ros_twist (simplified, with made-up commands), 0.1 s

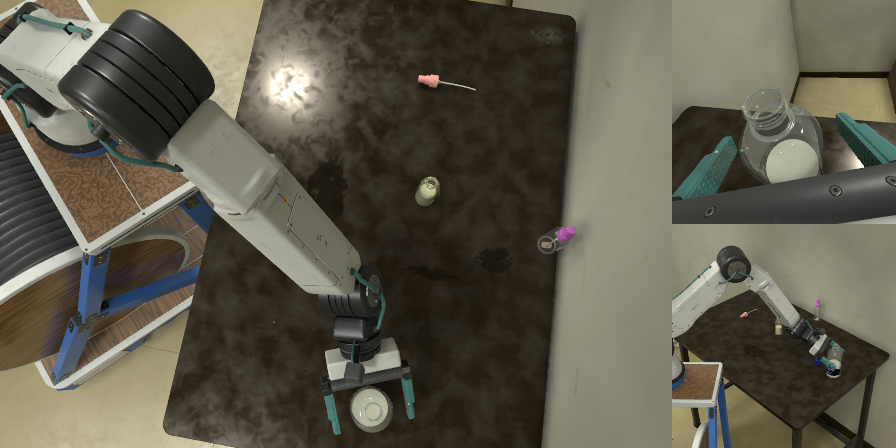R 361 -762 93, -34 -80 -50, -92 39 0, 110. Camera 358 -667 1049, 14 20 -97, 83 -56 0

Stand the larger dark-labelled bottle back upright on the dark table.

twist: {linear: {x: 0.061, y: 0.140, z: 0.053}, angular: {x: 0.00, y: 0.00, z: 0.00}}
gripper: {position: 0.110}
